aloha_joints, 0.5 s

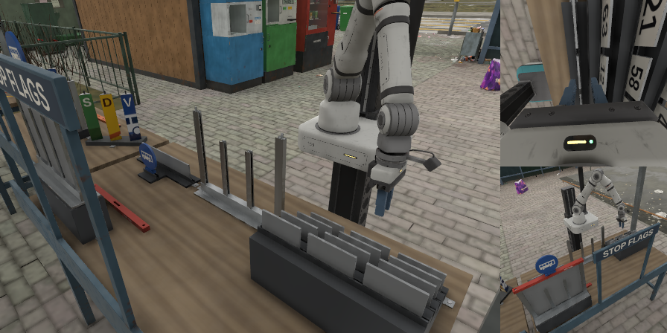R joints -42 30 117 -1 28 131, 419 322 939, 6 5 -100, 100 2 7, 28. Torso joints 553. Base. Camera 1111 520 1415, -64 -60 -48, -67 74 -3
[-0.733, 0.521, 2.047, -0.013, 0.493, 2.289, 0.26, 0.553, 0.000, 0.000, 0.000]

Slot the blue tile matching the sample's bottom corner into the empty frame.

[-0.744, 0.684, 2.044, 0.005, 0.402, 2.318, 0.26, 0.553, 0.000, 0.000, -0.001]
